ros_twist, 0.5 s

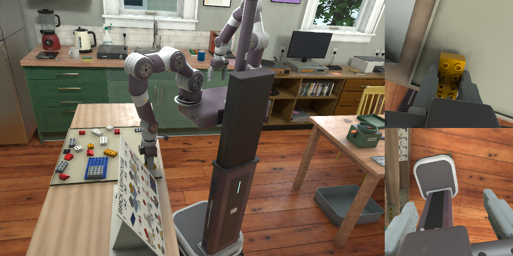R 303 -172 303, 0 0 -100, 0 -100 0, 94. L 10 416 44, 0 1 -100, 99 -13 -1, 30. Base. Camera -953 863 866, 71 -50 -50, -54 -84 8

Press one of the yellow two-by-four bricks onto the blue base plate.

right_twist: {linear: {x: 0.001, y: 0.000, z: 0.000}, angular: {x: 0.00, y: 0.00, z: 0.00}}
right_gripper: {position: 0.094}
left_twist: {linear: {x: 0.091, y: 0.101, z: 0.044}, angular: {x: 0.01, y: -0.01, z: 0.66}}
left_gripper: {position: 0.021}
cmd_vel: {linear: {x: 0.000, y: 0.000}, angular: {z: 0.000}}
